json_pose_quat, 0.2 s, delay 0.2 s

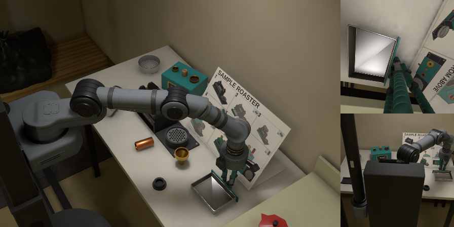R 595 -371 20, 0 0 -100, 47 88 0, 22. Base. Camera -120 -1060 1368, 38 59 -71, 84 -54 0
{"arm": {"position": [0.595, -0.371, 0.020], "rotation": [0.002, -0.241, -0.971, 0.000], "gripper": 0.022}, "base": [0.000, 0.000, 0.000]}

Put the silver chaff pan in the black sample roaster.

{"arm": {"position": [0.589, -0.370, 0.019], "gripper": 0.000}}
